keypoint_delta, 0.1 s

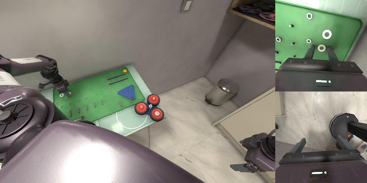R 408 501 50, -1 100 0, -70 0 -71, 110. L -510 657 460, 0 100 0, -50 0 87, 43. Base. Head 30 54. Camera 1473, 0 81 59, 100 0 0

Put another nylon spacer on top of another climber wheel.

R500500500 L500500500520500465480501534 B500500500 E500500
